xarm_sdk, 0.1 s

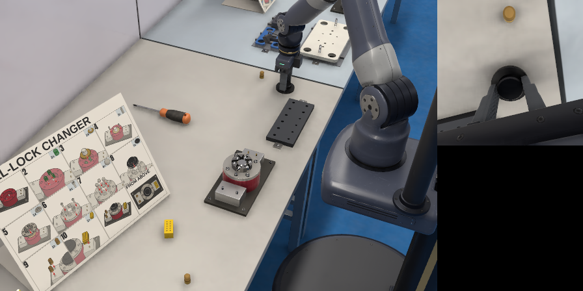R 405 -271 22, 0 0 -100, -1 -100 0, 38. Base. Camera 5 1190 1069, 30 -69 -66, -91 -40 0
arm.set_servo_cartesian([405.1, -271.4, 22.1, 179.9, 0.1, -0.7])
arm.set_gripper_position(297)
base.move(0.0, 0.0, 0.0)

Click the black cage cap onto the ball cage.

arm.set_servo_cartesian([404.5, -269.0, 53.5, 179.8, 0.1, -0.7])
arm.set_gripper_position(225)
base.move(0.0, 0.1, 0.0)
